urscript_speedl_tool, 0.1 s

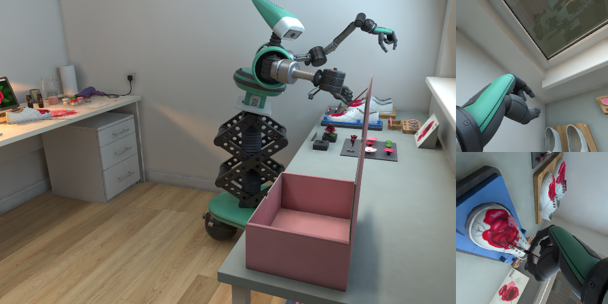R 626 418 1863, 60 51 -62, 59 23 77, 0, tips 19 35 106, 21 52 108, 6 45 63, -10 43 56, -22 42 51. L 859 154 2027, 35 94 -3, -93 35 11, 13, tips 15 -27 124, 15 -67 125, 6 -43 74, -10 -40 66, -21 -39 60. Base. Camera 519, -1 34 94, 100 2 0

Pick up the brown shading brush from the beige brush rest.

speedl(in_tool([0.031, 0.007, -0.022, 0.18, -0.03, 0.05]), a=5) # right
rq_move(255) # right
set_thumb([0.000, 0.000, 0.000]) # right
set_index([0.000, 0.000, 0.000]) # right
set_middle([0.000, 0.000, 0.000]) # right
set_ring([0.000, 0.000, 0.000]) # right
set_little([0.000, 0.000, 0.000]) # right
speedl(in_tool([0.000, 0.000, 0.000, 0.00, 0.00, 0.00]), a=5) # left
rq_move(219) # left
set_thumb([0.000, 0.000, 0.000]) # left
set_index([0.000, 0.000, 0.000]) # left
set_middle([0.000, 0.000, 0.000]) # left
set_ring([0.000, 0.000, 0.000]) # left
set_little([0.000, 0.000, 0.000]) # left
set_base([0.000, 0.000, 0.00])
